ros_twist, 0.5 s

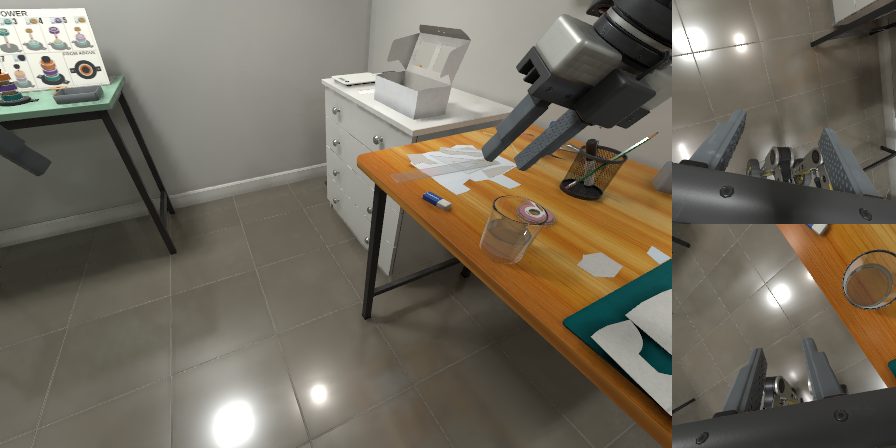R 426 -215 970, 33 27 -91, 1 -96 -28, 36. L 424 355 959, 30 -29 -91, -8 -96 28, 72. Base. Head -2 39. Camera 125 -3 1113, 78 -3 -63, -4 -100 0

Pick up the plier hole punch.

right_twist: {linear: {x: 0.000, y: 0.000, z: 0.000}, angular: {x: 0.00, y: 0.00, z: 0.00}}
right_gripper: {position: 0.036}
left_twist: {linear: {x: 0.001, y: 0.000, z: 0.001}, angular: {x: 0.00, y: 0.00, z: 0.00}}
left_gripper: {position: 0.072}
cmd_vel: {linear: {x: 0.255, y: 0.000}, angular: {z: 0.002}}
head: {pan: 0.00, tilt: 0.00}
